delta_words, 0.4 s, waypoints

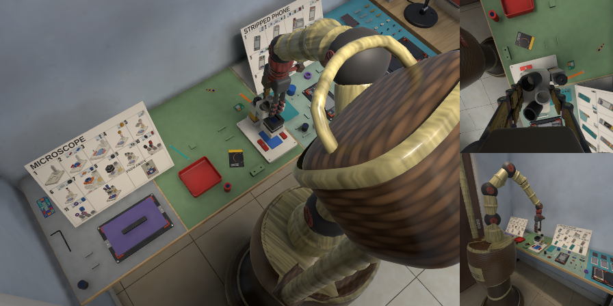R 176 1057 744, 0 100 0, -42 0 91, 55. Base. Camera 2092, 3 89 46, 100 -3 0

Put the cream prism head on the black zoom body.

R right 22 down 25 near 14 ccw 10 close 9 B500501500
